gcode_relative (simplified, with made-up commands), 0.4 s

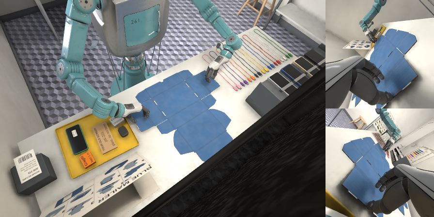R 500 -237 33, 25 19 -95, 8 97 22, 37, tips 16 17 125, 21 69 125, 4 69 126. L 498 229 32, 25 -19 -95, -9 97 -22, 36, tips 16 -18 125, 21 -69 125, 4 -69 126. Base. Camera 892 -429 890, -38 32 -87, 56 83 6

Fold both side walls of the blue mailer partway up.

T1 G91 G1 X-0.2 Y7.3 Z20.2 A0.0 B0.0 C0.0 S21.1
T1 M100 (thumb) -0.1 5.0 -1.1
T2 G91 G1 X-0.4 Y-7.2 Z20.4 A0.0 B0.0 C0.0 S20.0
T2 M100 (thumb) -0.4 -5.2 -1.2
